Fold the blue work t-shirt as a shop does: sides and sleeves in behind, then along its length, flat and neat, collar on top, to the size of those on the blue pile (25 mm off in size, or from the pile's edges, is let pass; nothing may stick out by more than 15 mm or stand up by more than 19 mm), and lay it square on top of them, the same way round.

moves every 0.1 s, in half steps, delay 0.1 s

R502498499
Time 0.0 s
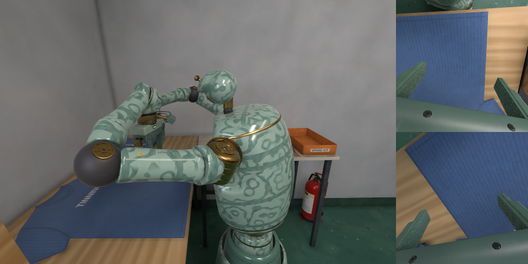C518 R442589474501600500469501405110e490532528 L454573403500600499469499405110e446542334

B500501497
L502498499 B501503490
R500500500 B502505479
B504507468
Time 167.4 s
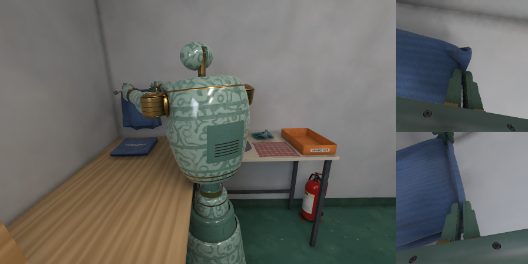C518 R398534630422511562501402518006e504521560 L353534635459516590500401517005e405530519

R500546496498500501500 L499544494498500501500
R500552491496500500500 L499550489496500502500
R500550478491502500500 L500550478492500502500e455528467
R501548466489504501500 L499548467489500501500e445522451
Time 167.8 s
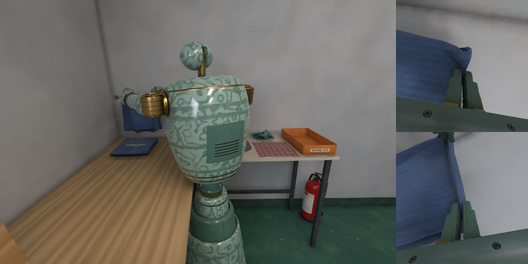C518 R398544629422512562501402520006e505527562 L353544633458517589501402519005e401536516

R500548460487504500500 L500548460484500499500e450516453
R499550462482502500500 L501548462482500500500e461510461
R501548466479502499500 L500546464480500501500e471504468
R501548466479504499500 L500548464478502500500e475502472
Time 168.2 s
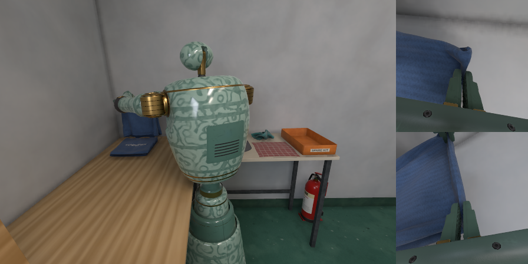C518 R398554621423519561501405531006e507529564 L353554626458527587501405530005e391539507

R500540469481504498500 L499542467479502499500
R499534471484502499500 L501536470484502499500
R501524479488500499500 L501524479488502499500
R502516486491500500500 L502514486491502500500
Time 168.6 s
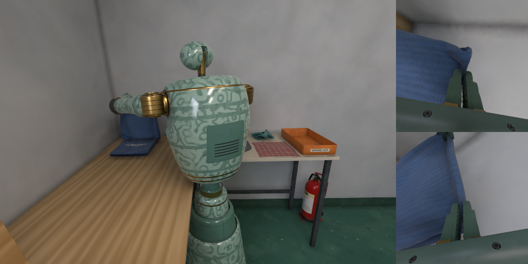C518 R398563615425527560501410543006e507530564 L352563620459538583502409542005e387540502

R501506493 L501504493
hold
hold
R502498499
hold
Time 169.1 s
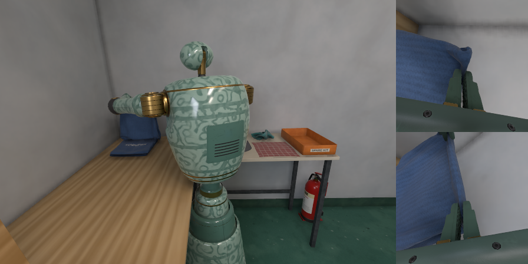C518 R398564614425529559501411545006e508531564 L352564619460540582502411545005e386540501

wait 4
R503506492498500501500 L500506491497500499500
R501516484496500500500 L500516482496500500500
R499528471491500500500 L499530471491500500500
R498540459489500501500 L498540461487500500500
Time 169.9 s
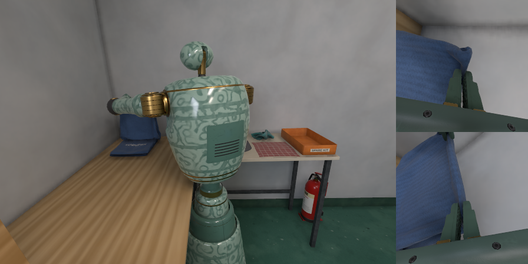C518 R398566612425530559501412547006e508531564 L352566617460542581502412547005e385540499

R499554449485502501500 L499552449485500501500
R500562442482500500500 L499560440482500500500
R499566436482500500500 L500564437482498500500e475504459
R499564436482500500500 L499564436480500501500
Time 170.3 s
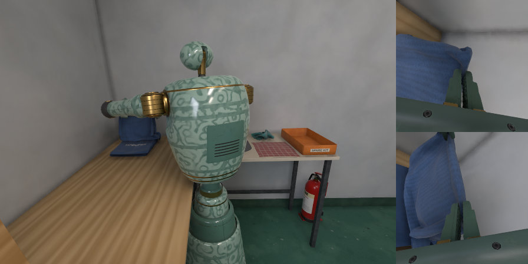C518 R397578601425536555502418557006e508536564 L352578606460551576502417556005e380542492

R499564436482500500500 L499566436480500501500
R498564436481502498500 L499564436482500500500
R499564434481502498500 L499564434482500500500
R499562434481502498500 L499562434482500500500
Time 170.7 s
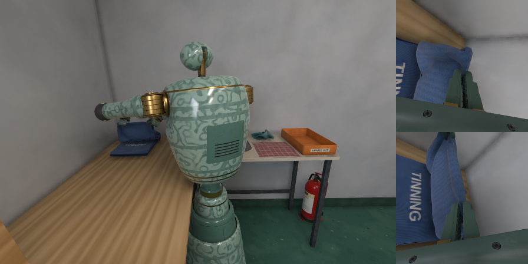C518 R397591588426544551502426567006e507544563 L352591593459560569502425566005e376544483

R499562434484500499500 L499562434481500498500
R499560436484502499500 L499560436483500497500
R500554442487502500500 L500554442486502498500
R498544452488500499500 L500544451488502499500
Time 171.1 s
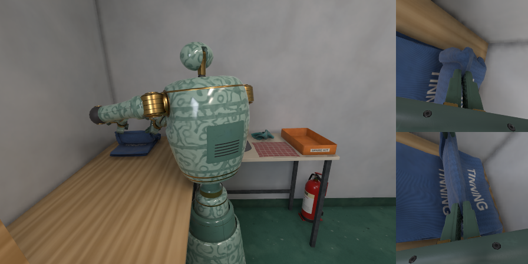C518 R397604574427550546503434575006e505551559 L351604579460568561502434575005e373546475

R500532464491500500500 L500530464491500500500e497496484
R500520478493500499500 L499518476494500501500
R501510488 L501508488
L502504495497500499500
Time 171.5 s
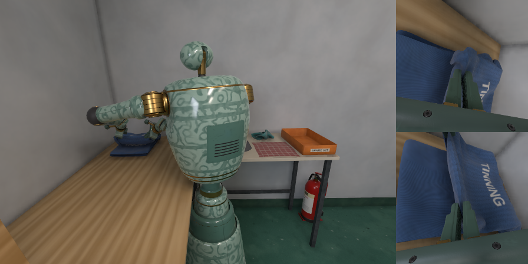C518 R396610568427553543502439579006e504556556 L351610572461571558503438578005e372546471

hold
R502498499
L500498500
hold
hold
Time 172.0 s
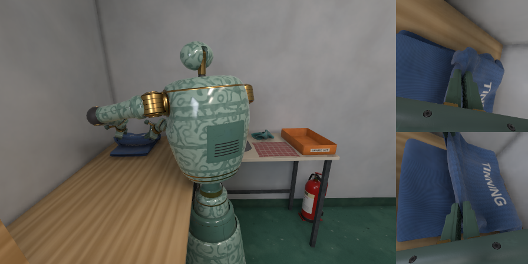C518 R396611568427553543502439579006e504556556 L351611572461572557502438579005e372546471

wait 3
R500504491 L502504490498500501500
R500512478498500501500 L500512478
R501522462496500500500 L498520461496500500500
R499528449494500501500 L499526449493500499500
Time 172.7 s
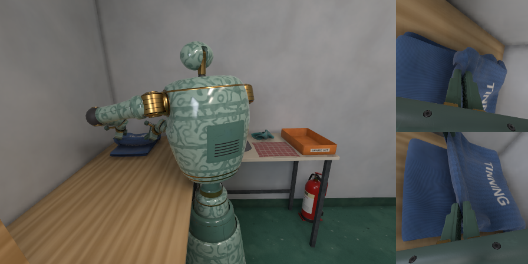C518 R396612565427553543502440580006e503557555 L351612570461572557502439579005e372547470

R498532445494500501500 L499532445491500500500
R499534445491500500500 L499534445491500500500
R500534446491500500500 L499534445491500500500
R500532446491500500500 L500534446491500500500
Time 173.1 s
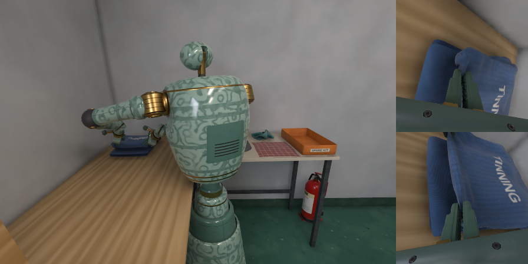C518 R396619554427555540503444583006e502562550 L350619558461575553502444583005e371548463

R498526456 L499526458494500501500
R501518470496500500500 L499518471496500500500
R499508485 L502508486
L502502495
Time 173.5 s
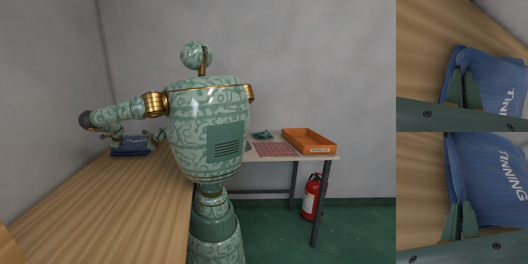C518 R396624546427557538503447585006e500566546 L350624551461577550503447585005e371548458

hold
R502500499
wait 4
R503500501 L502500499
R504500503 L504500503 B500500502
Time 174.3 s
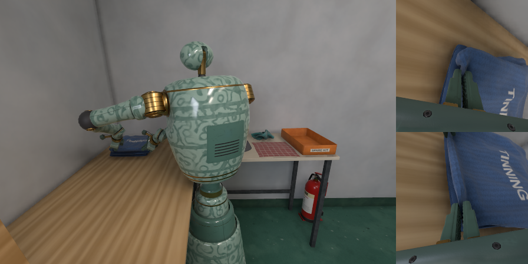C518 R396624546427557538503447585006e500566546 L350624551461577550503447585005e371548457

R504500504500502500500 L506500508498502501500 B500500504
R506500508 L506500513 B500500506
R509500509500502500500 L507500514500502500500 B500500507
R511498513500504500500 L511498517500504500500 B500500508
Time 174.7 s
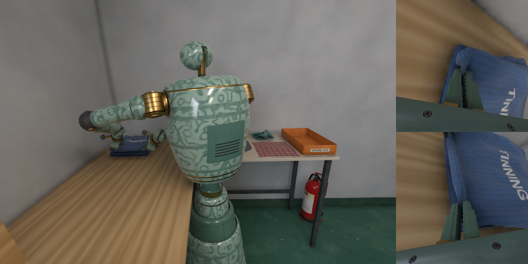C518 R396624546427556538503447585006e500567546 L350624551460577549503447585005e371549457

R512498514 L512500521e501496520 B500500510
R513500518497504499500 L514500524500504500500 B500500512
R516500519497506499500 L516498528500506500500 B500500513
R519500520500506500500 L518500531499506498500 B500500514
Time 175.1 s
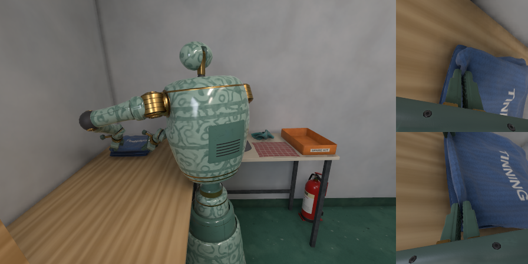C518 R396624546427557537502447585006e500567548 L350624550460577550503447585005e371549457

R519500524500506500500 L520500535499506498500 B500500516
R520500526500506500500 L520498537498508501500 B500500517
R522500527500508500500 L522498540498508501500 B500500518
R523500529500508500500 L525500541500508500500 B500500519
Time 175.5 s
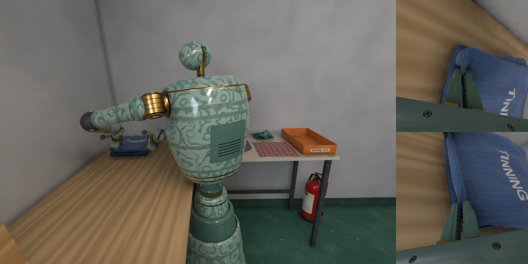C518 R396624546427557538502447585006e499567551 L350624551461578550503447585005e372550457

R524500531498508501500 L526500543500508500500 B500500521
R525500532498510501500 L527500545500508500500 B500500522
R526500534499510498500 L527500549500508500500 B500500522
R528500533499510498500 L529500550500510500500e508500543 B500500523
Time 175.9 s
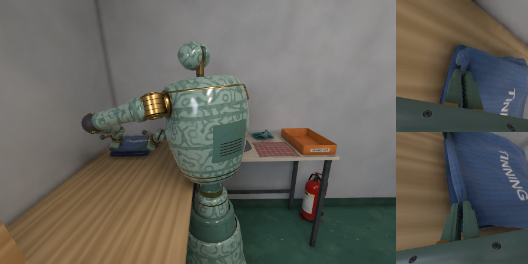C518 R396624546427556538503447585006e497568555 L350624551461577550503447585005e374551456

R528500535500510500500 L529500550500510500500 B500500524
R529500537500510500500 L530500552498510501500 B500500525
R529500537500508500500 L531500554498510501500 B500500525
R528500539500510500500 L529498555500510500500 B500500525
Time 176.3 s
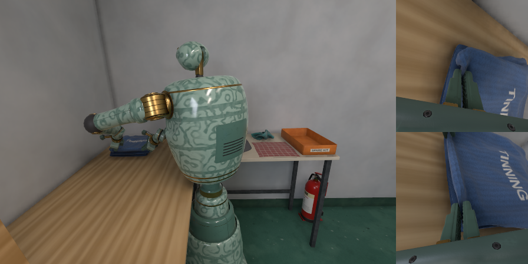C518 R396624546427557538503447585006e495568559 L350624551461577550503447585005e377552456

R528500539500510500500 L528500553500510500500 B500500525
R529500537498510501500 L531500554500510500500 B500500526
R530500539498510501500 L531500554500510500500 B500500526
R530500539500510500500 L531500554498510501500e515498548 B500500526
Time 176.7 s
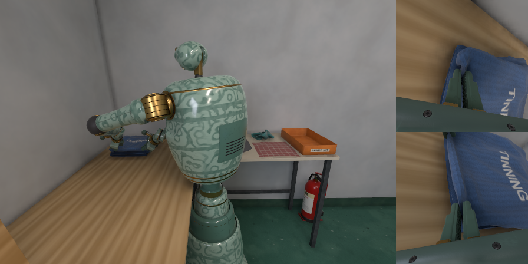C518 R396624546426556538503447585006e493569563 L350624551461577550503447585005e380554455

R530500539500510500500 L531500554498510501500e515498548 B500500525
R529500537500510500500 L530500552500508500500e516500546 B500500525
R529500537499510498500 L530500552499508498500 B500500525
R527498536499510498500 L527500551497510499500 B500500524
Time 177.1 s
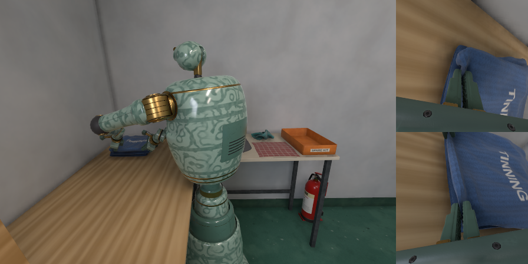C518 R396624546426556538503447585006e491570566 L350624550461577550502447585005e384554456

R527500536500510500500 L527500549498510501500 B499500523
R526500534500508500500 L527500549500508500500 B499500523
R525498532500508500500 L528500547500508500500 B500500522
R524498531498508501500 L526500543500508500500 B500500521
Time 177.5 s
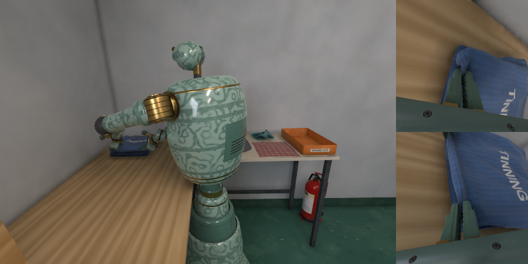C518 R396624545427557537502447585006e489570569 L350624550461578550502447585005e388555456

R522502531498508501500 L523502542498508501500 B500500520
R523500529500508500500 L522500540498508501500 B500500519
R521500525500508500500 L522500536500506500500 B500500518
R519500524500508500500 L520500535500506500500 B500500517
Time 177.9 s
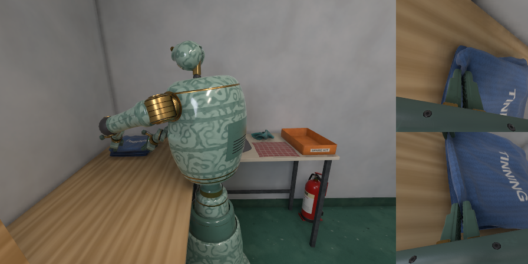C518 R396624545427557537502447585006e487570572 L350624550461577550503447585005e392556457

R517500521500506500500 L518500531500506500500 B500500515
R515500522500504500500 L516500528498506501500 B500500514
R513500518500504500500 L514500524498504501500 B500500513
R512500516500504500500 L513500522498504501500 B500500511
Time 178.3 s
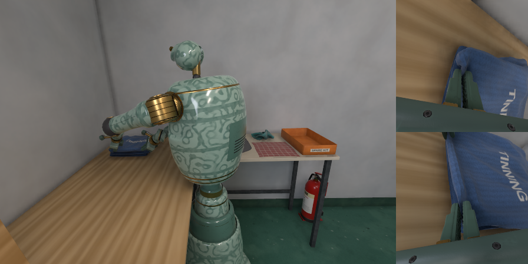C518 R395624545426556537502447585006e485571573 L350624550461577550503447585005e396557458

R511500513499504498500 L510500520 B500500509
R508498512 L508500516500502500500 B500500508
R506498508498502501500 L508500512500502500500 B500500507
R505500506498502501500 L506500508 B500500505
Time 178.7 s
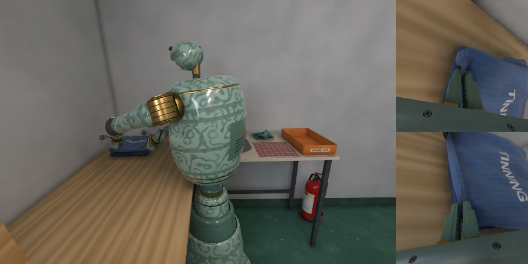C518 R395624545427557537502447585006e484571575 L350624550460577550502447585005e398558459

R504500503500502500500
R501500502 L501500502
hold
hold
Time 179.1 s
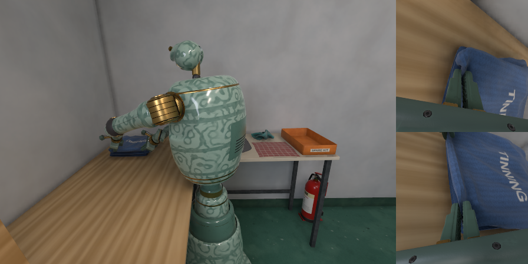C518 R395624545427557537502447585006e483571575 L350624550460577550502447585005e399558459

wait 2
R501500493 L501500493
R501502484497500499500 L500502482497500499500
R500506469495502498500 L500506469496500500500
R499510458495502498500 L499508458493500499500
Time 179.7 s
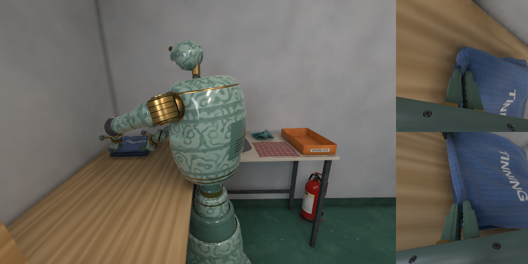C518 R395624543427557537502448585006e483571574 L350624548460577549502447585005e398557457

R499512445494502496500 L499512445491500500500
R499512440492502497500 L500512437491502500500
R499510436489502496500 L501512435490502498500
R499510434492502497500 L501510435490500498500
